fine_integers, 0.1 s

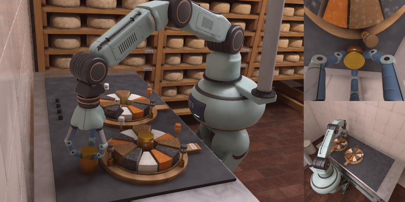R 585 305 875, 1 0 -100, 41 91 0, 44, tips 0 -31 145, 27 15 145, -25 15 145. Base. Camera 699 1046 1359, -34 -85 -39, -94 34 8
58480,30487,87479,6526,30656,-53,4422,0,-3072,14519,2652,1471,14489,-2500,1524,14459,0,0,0

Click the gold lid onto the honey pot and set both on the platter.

58477,30484,88379,6515,30684,-94,2930,0,-794,13548,-200,-189,12938,191,-91,13013,3,19,0
